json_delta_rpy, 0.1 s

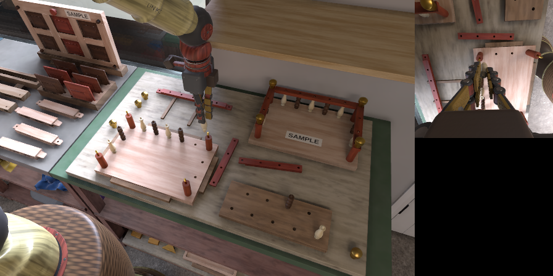R 478 -335 1017, 0 -1 -100, -96 26 0, 11. Camera -93 -439 1623, 62 11 -77, 11 -99 -5

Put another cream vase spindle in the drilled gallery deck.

{"arm": {"position": {"x": 7.3, "y": 11.3, "z": -14.9}, "grip": 0.00}}
